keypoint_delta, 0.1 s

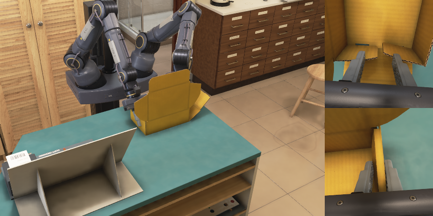R -76 966 1370, 31 81 -50, -87 3 -49, 18. L 96 923 1496, 1 100 0, -47 1 88, 44. Base. Camera 1884, 1 54 84, 100 -2 0

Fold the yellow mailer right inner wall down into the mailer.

R499503497482504496498502506 L500506501497500505501501497 B500500500
